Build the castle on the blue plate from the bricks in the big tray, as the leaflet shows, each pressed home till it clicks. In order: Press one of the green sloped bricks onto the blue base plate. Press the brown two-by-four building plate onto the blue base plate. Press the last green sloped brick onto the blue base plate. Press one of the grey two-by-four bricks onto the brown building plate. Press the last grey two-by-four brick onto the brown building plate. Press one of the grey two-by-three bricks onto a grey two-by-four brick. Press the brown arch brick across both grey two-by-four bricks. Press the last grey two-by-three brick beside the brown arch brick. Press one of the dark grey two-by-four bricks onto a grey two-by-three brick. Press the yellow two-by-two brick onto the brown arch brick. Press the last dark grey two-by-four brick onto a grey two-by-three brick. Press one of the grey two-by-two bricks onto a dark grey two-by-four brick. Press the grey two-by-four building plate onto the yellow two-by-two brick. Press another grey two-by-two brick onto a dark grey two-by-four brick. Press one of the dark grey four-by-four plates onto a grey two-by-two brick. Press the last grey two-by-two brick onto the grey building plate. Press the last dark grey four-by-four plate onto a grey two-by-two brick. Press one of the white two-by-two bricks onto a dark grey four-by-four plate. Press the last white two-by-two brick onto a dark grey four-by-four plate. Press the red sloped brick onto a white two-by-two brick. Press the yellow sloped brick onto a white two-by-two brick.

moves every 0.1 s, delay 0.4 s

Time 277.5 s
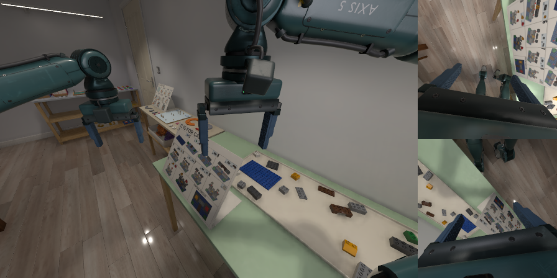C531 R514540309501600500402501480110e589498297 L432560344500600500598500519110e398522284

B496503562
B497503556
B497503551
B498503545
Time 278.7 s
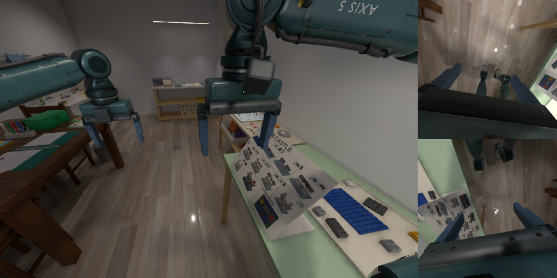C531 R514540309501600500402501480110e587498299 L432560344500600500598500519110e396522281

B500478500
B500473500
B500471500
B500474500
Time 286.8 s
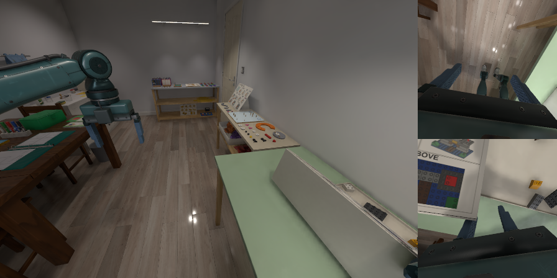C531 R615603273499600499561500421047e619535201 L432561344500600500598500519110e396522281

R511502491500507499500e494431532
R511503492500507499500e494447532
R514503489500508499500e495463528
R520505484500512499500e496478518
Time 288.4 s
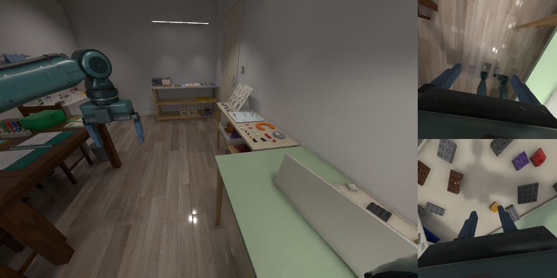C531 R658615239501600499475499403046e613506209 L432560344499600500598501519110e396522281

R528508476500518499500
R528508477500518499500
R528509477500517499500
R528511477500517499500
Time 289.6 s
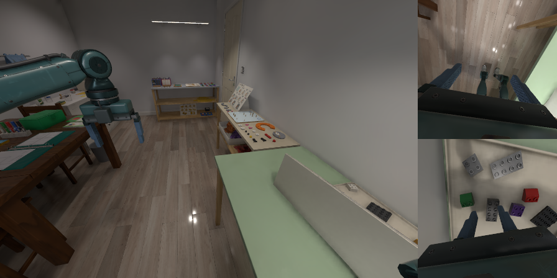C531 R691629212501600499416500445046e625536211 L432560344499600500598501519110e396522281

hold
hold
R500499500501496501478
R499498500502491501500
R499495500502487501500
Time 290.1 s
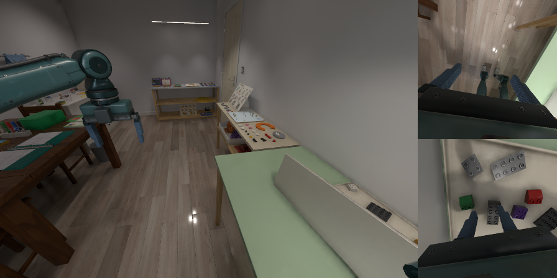C531 R691631212501600498416500446046e626539211 L432560344499600500598501519110e396522281

R499492499501484501500
R499492498500483500500
R498493499500483500500
R498495499500483500500
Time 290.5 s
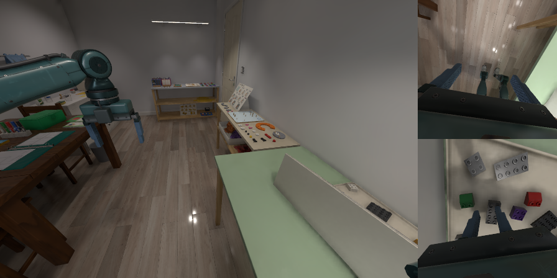C531 R691630212500600500423500436025e625539210 L432560344499600500598501519110e396522281

R498497498500483500500
R498499498500483500500
R498500499500483500500
R498501499500482500500
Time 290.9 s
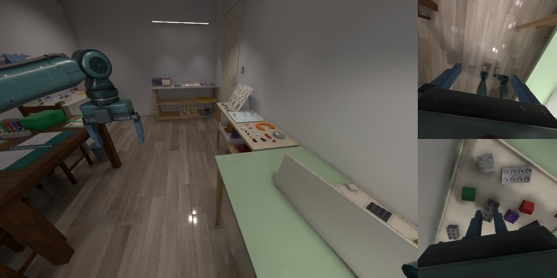C531 R691627212500600500440500420024e624537209 L432560344499600500598501519110e396522281

R498501498500483500500
R498501498500484500500
R498501498500483500500
R498502499500483500500
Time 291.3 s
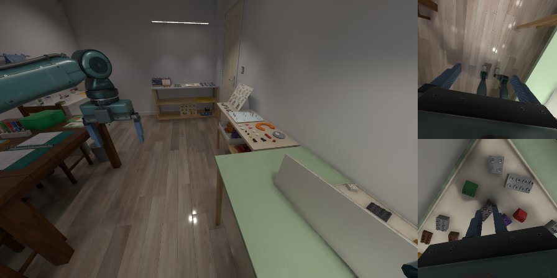C531 R690627211500600500464500407024e623537207 L432560344499600500598501519110e396522281

R497504499500483500500e496504494
R498505498500483500500e498507495
R499505498500483500500e498507496
R499507499500483500500
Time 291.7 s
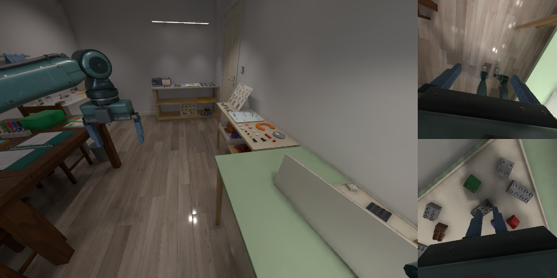C531 R689627210500600500490500401024e622537205 L432560344499600500598501519110e396522281

R499509500499484500500
R499510500499490500500
R500509500
R500506500
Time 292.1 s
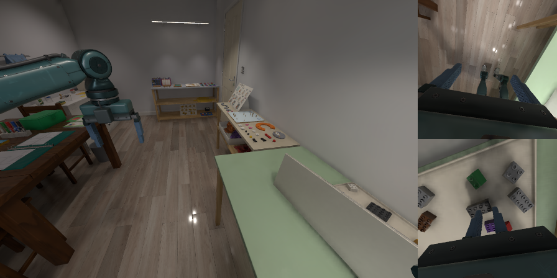C531 R688630209500600501520501402024e621541203 L432560344499600500598501519110e396522281

hold
hold
hold
hold
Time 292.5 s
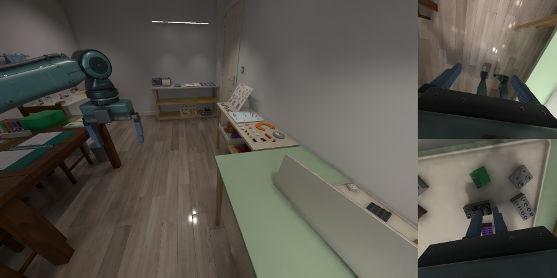C531 R688633209500600500529500404024e622543204 L432560344499600500598501519110e396522281

R500507500
R500512499
R501506500
R500502500
R500503500500500500500
R500504499
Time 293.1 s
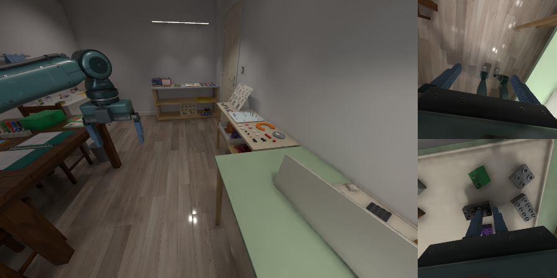C531 R688635209500600500528500404024e622544204 L432560344500600500598501519110e396522281

hold
hold
R500505500500500500476
hold
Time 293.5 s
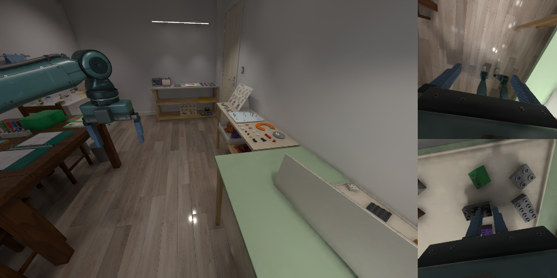C531 R688635209500600501528501404024e622545204 L432561344500600500598500519110e396522281

hold
R501505497
hold
hold
R500504501
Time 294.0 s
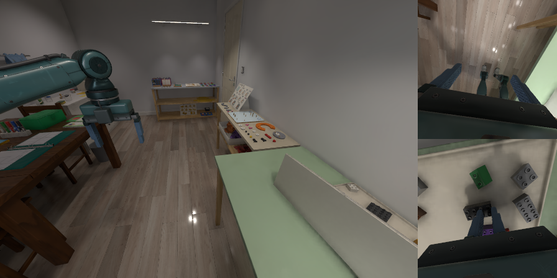C531 R688635210500600501528501404015e622545204 L432561344500600500598500519110e397522281

R500498501
R499491503
R494483510500501500500
R488480520
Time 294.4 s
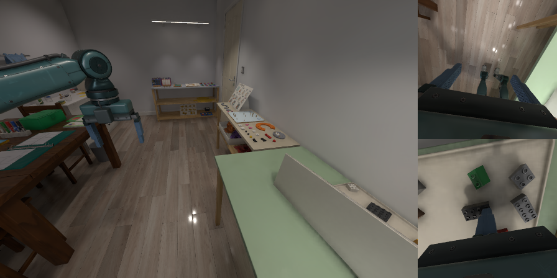C531 R688635209500600500528500404000e622545204 L432561344500600500598501519110e396522281

R481485531500501500500
R477491539500502500500
R475496544
R474499545501501500500e501482509
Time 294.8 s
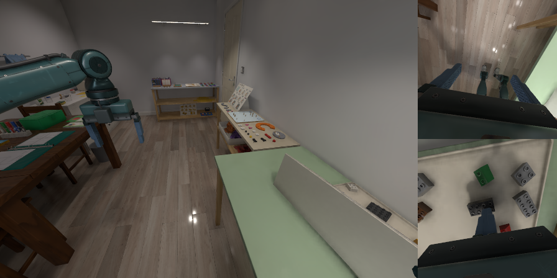C531 R685629214500600500527500404000e621537203 L432560344499600500598501519110e396522281

R474499544501502501500e502485511
R474499544e504485515
R474499544500501500500e506486519
R475499544500502500500e506488520
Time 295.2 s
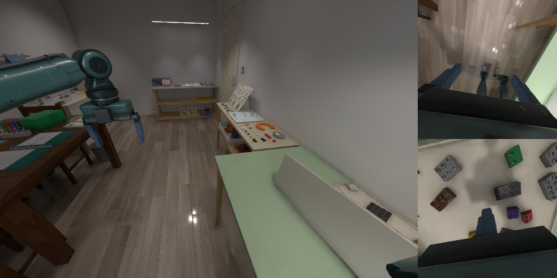C531 R675627230500600500525500403000e620528205 L432560344499600500598501519110e396522281

R475500544501502500500
R474500544501502500500
R474499543500502501500
R474499543e507499522
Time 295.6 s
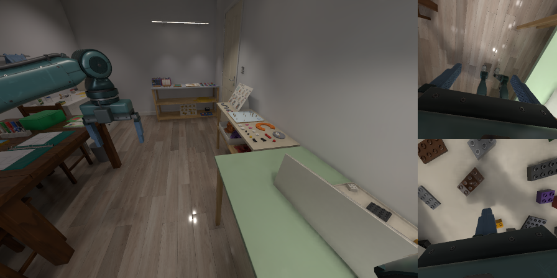C531 R662626252500600500522500403000e623519214 L432560344499600500598501519110e396522281

R474500544501501500500e507503521
R474499544501502500500e508505523
R475499543500502500500e508507524
R474500544500502500500e508511525
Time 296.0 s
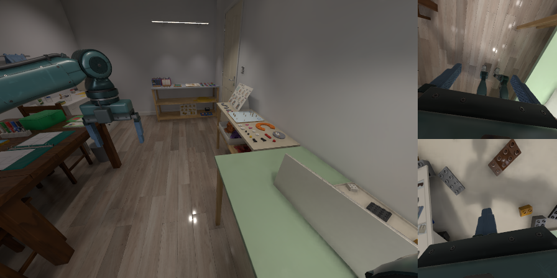C531 R652626269500600500520500402000e625517223 L432560344499600500598501519110e396522281

R473500545
R474500544500502500500
R476502542
R477504540500502501500
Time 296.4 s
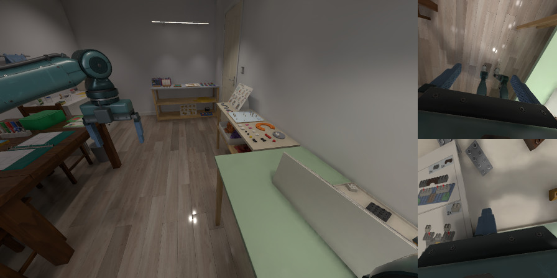C531 R640625288500600500518500402000e628518233 L432560344499600500598501519110e396522281

R482508529
R488511519
R495511509
R498514504
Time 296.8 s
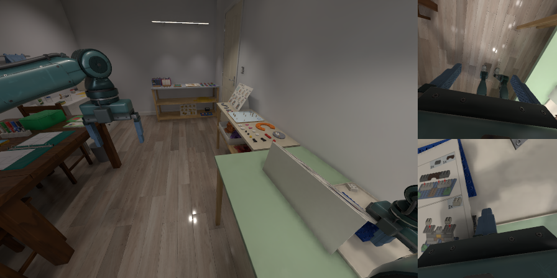C531 R629626307500600500515500401000e632526245 L432560344499600500598501519110e396522281

R499514502
R500513501
hold
hold
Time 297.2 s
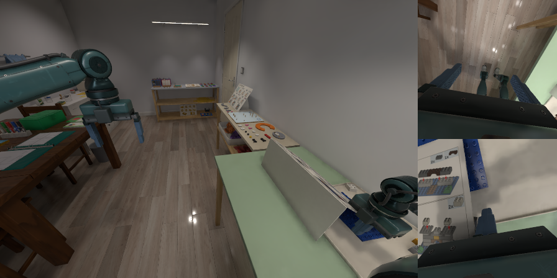C531 R625628315499600502515502401000e633532252 L432560345500600500598500519110e396522282

hold
hold
hold
R500504500496501497540
R500497500495501497540
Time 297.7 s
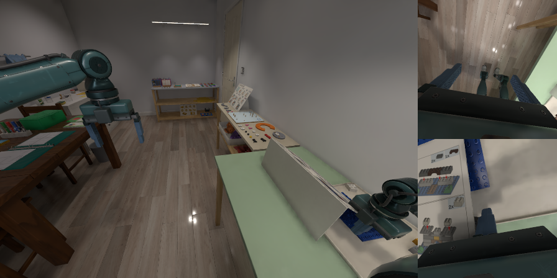C531 R625628315498600504515505401000e633532251 L432560345500600500598500519110e397522281

R500486499496500498540
R501474496498501499540
R505464488499504499533e498486478
R508462482499507499500e496482472
R510469480499508500500e494481475
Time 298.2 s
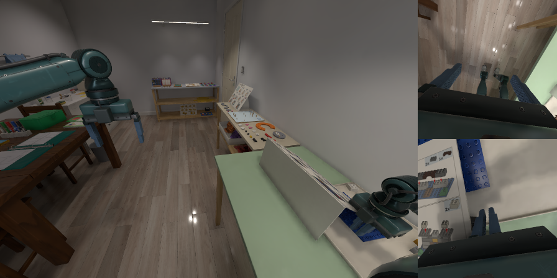C531 R624627314499600502514502401013e632531250 L432560344499600500598501519110e396522281

R510477481499508500500e493483479
R510481482500508500500
R512481481500509500500
R518476474500511500500
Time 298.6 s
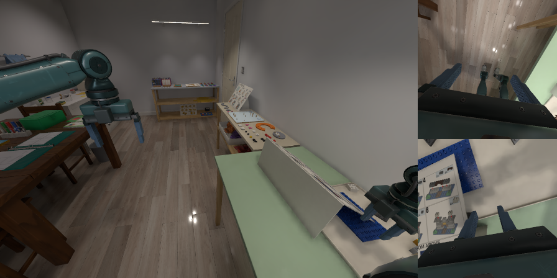C531 R627610308500600501505501400050e631523239 L432560344499600500598501519110e396522281

R523473468499513501500
R521477472499512501500
R517483478500510500500
R516486481500508500500
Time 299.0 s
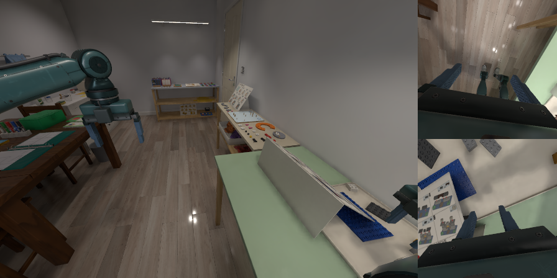C531 R632602300500600501493501400050e628518232 L432560344499600500598501519110e396522281

R516486480500508500500e492497484
R519483473500511500500e489496480
R522480467499514500500e486493480
R519483470499513500500
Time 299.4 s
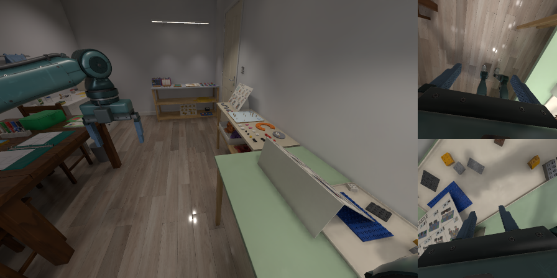C531 R641593288500600501476501403050e622512221 L432560344499600500598501519110e396522281

R515489476500509500500
R510494485500505500500
R506497492
R503499496
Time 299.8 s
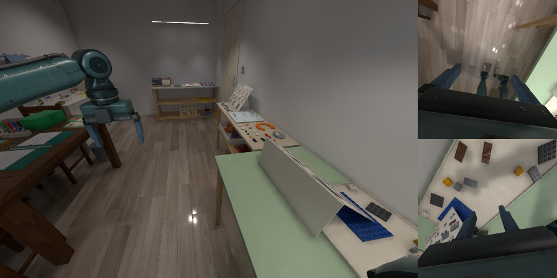C531 R650585276500600500459500409050e617509213 L432560344499600500598501519110e396522281

R501500499
hold
hold
hold
